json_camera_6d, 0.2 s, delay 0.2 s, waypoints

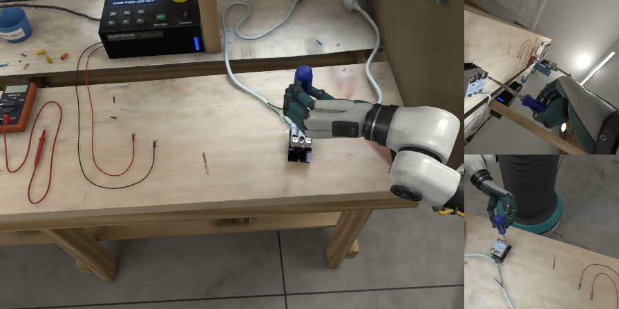R 129 -105 707, -34 -65 68, -92 39 -9, 21, tips 15 27 125, 21 63 126, 3 63 126, -13 63 121, -27 58 109. Camera 770, -6 -53 -85
{"arm": {"position": [0.129, -0.105, 0.707], "rotation": [0.201, 0.654, 0.729, -0.918, 0.386, -0.092], "gripper": 0.021, "thumb": [0.015, 0.027, 0.125], "index": [0.021, 0.063, 0.126], "middle": [0.003, 0.063, 0.126], "ring": [-0.013, 0.063, 0.121], "little": [-0.027, 0.058, 0.109]}}

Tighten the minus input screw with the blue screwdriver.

{"arm": {"position": [0.132, -0.105, 0.710], "rotation": [0.235, 0.631, 0.739, -0.827, 0.529, -0.189], "gripper": 0.007, "thumb": [0.017, 0.052, 0.116], "index": [0.021, 0.049, 0.122], "middle": [0.004, 0.057, 0.124], "ring": [-0.012, 0.061, 0.121], "little": [-0.027, 0.057, 0.109]}}
